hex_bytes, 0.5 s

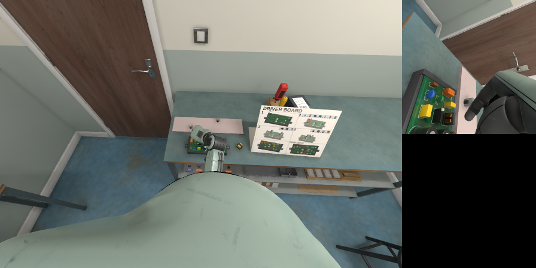R 7 810 498, 23 85 47, -86 -5 51, 14, tips 20 33 149, 21 80 151, 8 53 87, -13 48 79. Base. Camera 899, 0 84 54, 100 0 0

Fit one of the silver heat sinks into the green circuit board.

63FBFC9516C6A52497E1A800800800800800800800800800800800800800800800
